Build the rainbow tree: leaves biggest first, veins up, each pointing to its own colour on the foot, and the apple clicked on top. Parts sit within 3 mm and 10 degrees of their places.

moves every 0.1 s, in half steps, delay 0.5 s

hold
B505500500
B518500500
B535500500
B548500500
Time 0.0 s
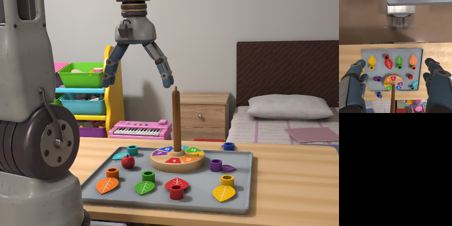C515 R477545494500600499402500521126t518426647i518574647m482574647r482426647e436447416

B552500500
B548500500
B535500500
B517500500
hold
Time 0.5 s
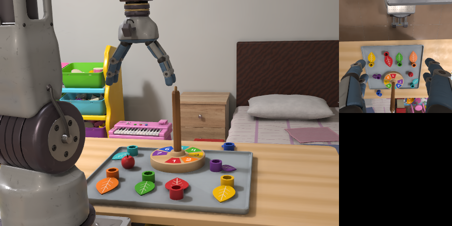C515 R479545505500600499402500521126t518426647i518574647m482574647r482426647e438447427

hold
hold
hold
hold
R505516497500508500500t500501500i500499500m500499500r500501500
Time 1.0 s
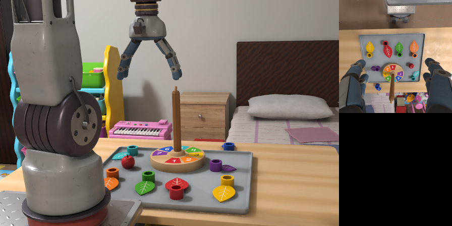C515 R482545520500600499402500521126t518426647i518574647m482574647r482426647e442447442

R509532494502518500500t500505500i500495500m500495500r500505500
R514544491502536498500t500508500i500492500m500492500r500508500
R515544489504554499500t500510500i500491500m500491500r500509500
R512540490504566499500t500510500i500490500m500490500r500510500
R510536492505572497500t500508500i500490500m500490500r500510500
R508530493503572497500t500506500i500489500m500489500r500511500
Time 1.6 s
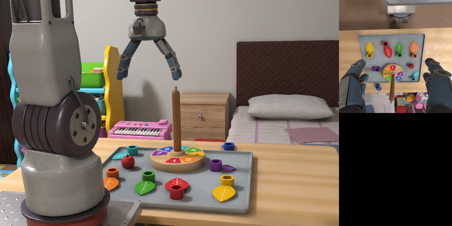C515 R483547519500600499403500525126t518427647i518573647m482573647r482427647e442447442

R508528493503572497500t500505500i500489500m500489500r500511500
R508528493503572497500t500506500i500489500m500489500r500511500
R509528496503572495500t500507500i500489500m500489500r500511500
R507528495503572495500t500508500i500489500m500489500r500511500
R508526493501572496500t500508500i500489500m500489500r500511500
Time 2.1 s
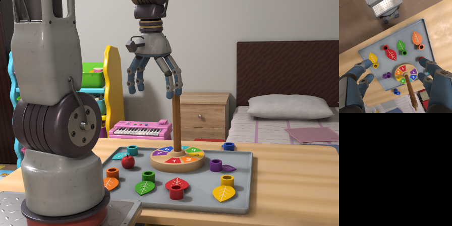C515 R486557517502600502427500569099t518442647i518557647m482557647r482443647e443447444

R507526495501574496500t500508500i500489500m500489500r500511500
R509528496499574496500t500508500i500495500m500495500r500505500
R507528495499574496500t500509500i500495500m500495500r500505500
R509528496499572496500t500509500i500496500m500496500r500504500
R507528495499572496500t500505500
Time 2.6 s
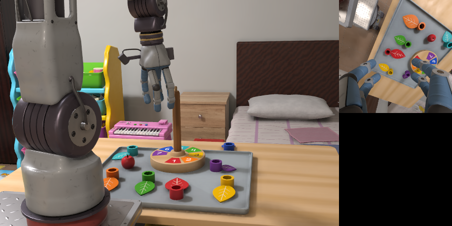C515 R488564516507600502481500598072t518453647i518541647m482541647r482459647e445447447

R509528496497572495500t500505499
R509528494497572495500t500505499i500493498m500493498r500507498
R509528494497574497500t500503500i500500499m500500499r500500499
R507528495497574497500
R509528496497572497500
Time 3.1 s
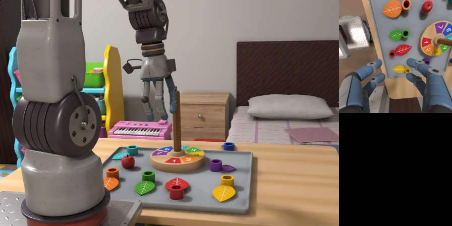C515 R490571514510599495543500590049t518466647i518531647m482531647r482469647e449448454

R509526496497572497500
R511526496496572499500
R511528496494572501500
R511528494494572501500
R509528494496574501500
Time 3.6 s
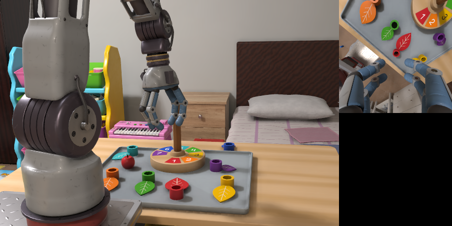C515 R492578513507599485588500547042t518470647i518529646m482529646r482471646e454450463

R509528494496572501500
R511528494496572501500
R511528494495572503500
R511526494497572503500
R510528492497572503500
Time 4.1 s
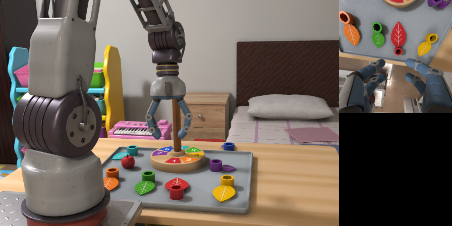C515 R494585511497598479599500486043t518470647i518530646m482530646r482470646e462453471

R510526492497572503500
R510528492497572505500
R510528492499572506500
R510528492499572504500
R510528492499572504500
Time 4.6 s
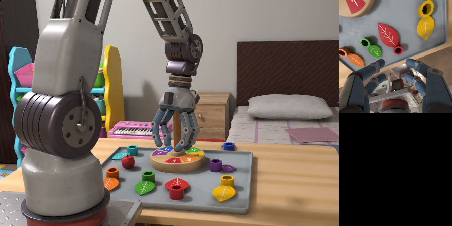C515 R497591510482597482572500430043t518470647i518530646m482530646r482470646e471457475

R510530492499572506500
R512536490501570506500
R515540489501566504500
R513544486502552502500
R513542488502534502500
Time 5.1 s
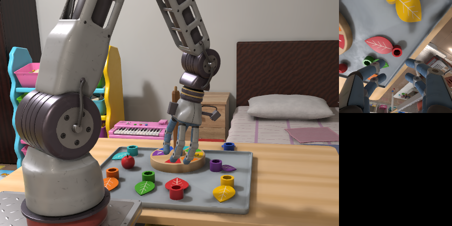C515 R499598508471596495516500401043t518470647i518530646m482530646r482470646e479460475

R508530493502516500500
R505514497500506500500
hold
hold
hold
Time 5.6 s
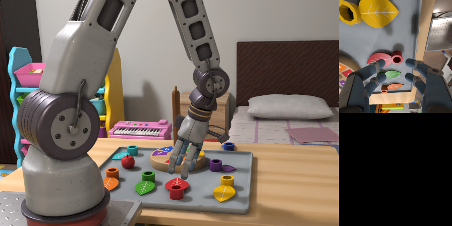C515 R502608506469594512463500407043t518470647i518530646m482530646r482470646e489464475

R498510500
R497522497
R495538497
R497542497t500502500i500499501m500499501r500501501
R498540498t500505500i500496501m500496501r500504501
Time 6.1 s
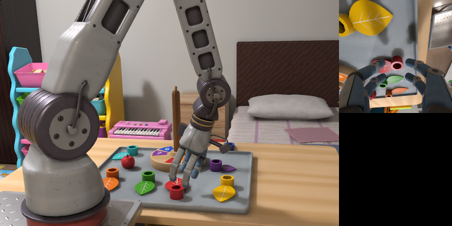C515 R503611506469594514459500409043t518470647i518530646m482530646r482470646e490465475

R500528498t500505500i500492500m500492500r500508500
R500516500t500505500i500495500m500495500r500505500
Rt500505500i500494500m500494500r500506500
Rt500501500i500499500m500498500r500502500
Rt500503499i500494498m500493498r500507498
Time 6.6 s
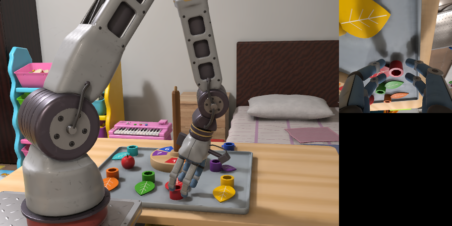C515 R502619505469594514459500409040t518473647i518529647m482529647r482471647e496470479

Rt500506498i500490497m500488496r500512496
Rt500508497i500488496m500486495r500514495
Ri500492497
R500490500t500502499
R500472502i500499500
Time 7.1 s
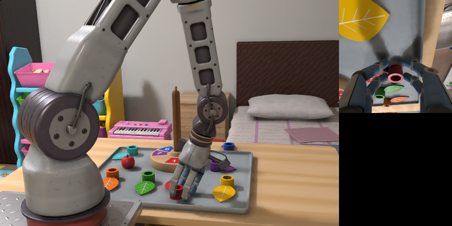C515 R502621505469594514459500409027t518478647i518521646m482524647r482476647e497471480

R498444508500492500500
R498418520500478500500
R498406528500458500500
R497412534500440500500
R496424536500430500500
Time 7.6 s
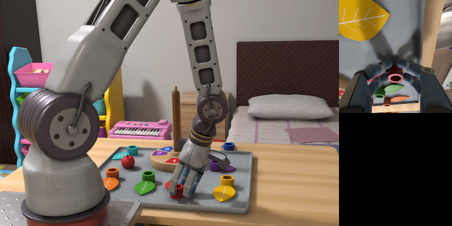C515 R502620505469594514459500409008t518486644i518510642m482523646r482476646e497471480

R496432538500428500500
R494436540500426500500
R493438541500426500500
R493440541500426500500
R495440544500428502500
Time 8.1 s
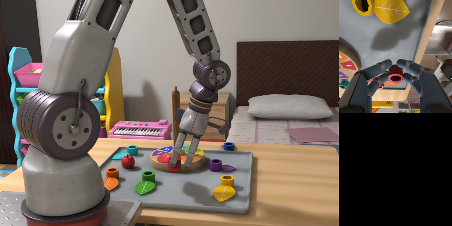C515 R501598511467594501496500400008t518486644i518510643m482523646r482476646e481461475

R492442545500428500500
R492442545498428500500
R492444545500426500500
R494446548500426500500
R492448549500428500500
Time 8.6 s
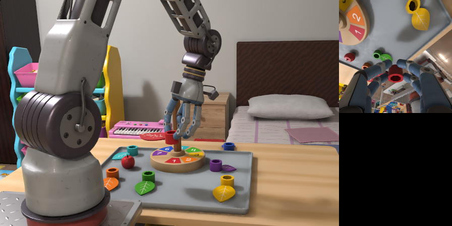C515 R500583521473594481557500418008t518486644i518510643m482523646r482476646e472459479

R491448551498428500500
R493452554498428500500
R492456558500426500500
R493462560500426500500
R493466562500428500500
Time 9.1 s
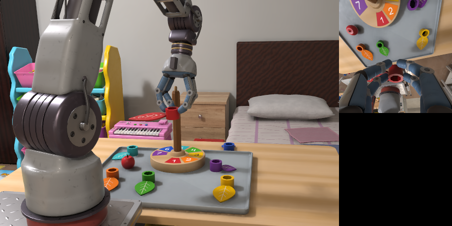C515 R498569533490594469595500468008t518486644i518510643m482523646r482476646e465458482

R494470564500428500500
R494476568500426500500
R494482576500428500500
R496488587500434500500
R496496585500448500500
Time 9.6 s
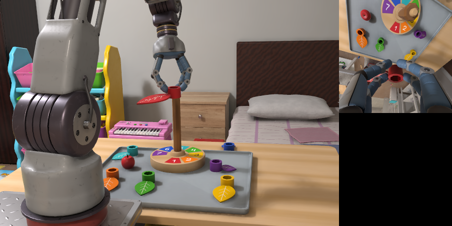C515 R497558547511594468595500531008t518486644i518510643m482523646r482476646e459459487

R497502573500468500500
R497506551500486500500
R500504527
hold
hold
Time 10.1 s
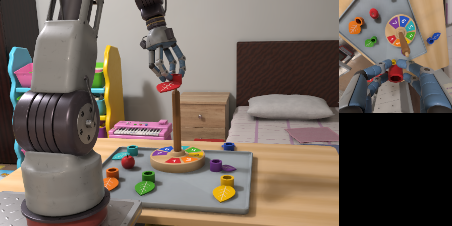C515 R496554567526594479563501578008t518486644i518510643m482523646r482476646e456462494

hold
hold
R500510500500500498500
R498522498498498498500
R498530498497498497500
R498532498496500499500
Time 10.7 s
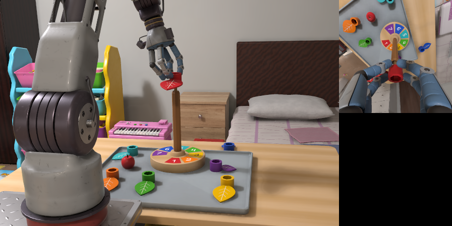C515 R496554574527594480558501582008t518486644i518510643m482523646r482476646e457465499

R500530500
R500530500
R500534500
R500542500
R500554502499500496500
R500568502495500493500
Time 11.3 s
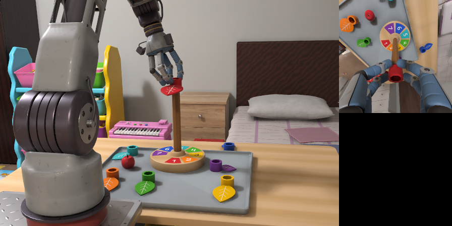C515 R496560573528593479557501582008t518486644i518510643m482523646r482476646e457467501

R498580502493500492500m500487496r500514496
R500580500495500493500
R500580502497500495500
R500580500
R500582502
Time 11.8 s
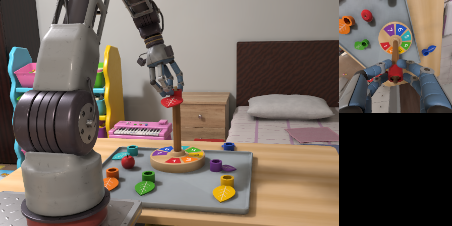C515 R496571574530593478558501582008t518486644i518510643m482523646r482476646e457470506

R500578502
R500580502
R500576500r500514496
R500566500t500496501i500505501m500492498r500510497
R500548500t500490502i500512503m500500499r500501499
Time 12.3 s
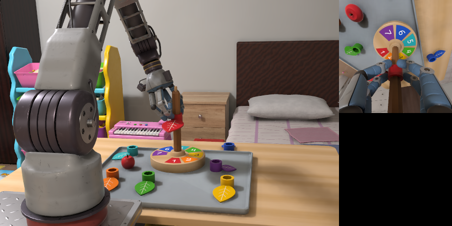C515 R496591573533591474558502582008t518486644i518510643m482523646r482476646e459479516

R500526500t500487502i500517503m500505500r500496500
Rt500490502i500514503m500506501r500495500
Rt500494501m500505501
Rm500502500r500498500
Ri500501500
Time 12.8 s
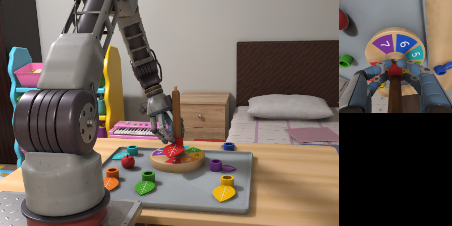C515 R496608573533591474558502582010t518485644i518511643m482523646r482476647e460486522

R495494505t500499500i500502500m500501500r500499500
R485486511
R467472520
R447460526
R428454523
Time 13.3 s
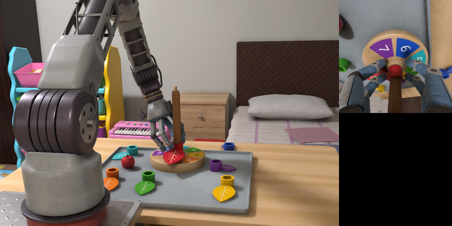C515 R496612573533591475558501582041t518471647i518529647m482529647r482471646e460487523

R412456512502498502500
R404468490503496503500
R405484467503496505500
R411500448503496505500
R420514434503496505500
